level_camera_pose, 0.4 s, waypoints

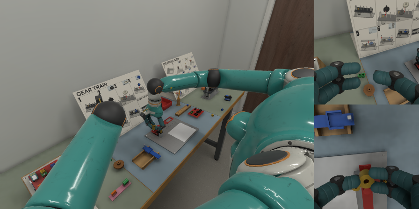R -25 513 636, -5 100 6, -74 -8 67, 12, tips 0 -17 130, 12 11 130, -12 13 131. L -188 352 447, -34 65 68, 89 0 45, 16, tips 0 17 130, 12 -16 131, -12 -16 130. Base. Camera 589, -1 51 86, 100 2 0
R494628409495600506426492567012t500500500i500500500m500500500 L453588362466565568589500545016t500500500i500500500m500500500 B500500500

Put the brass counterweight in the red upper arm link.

R494629409495600506426492567000t500506498i500494496m500493496 L453588362466565568589500545017m500501500
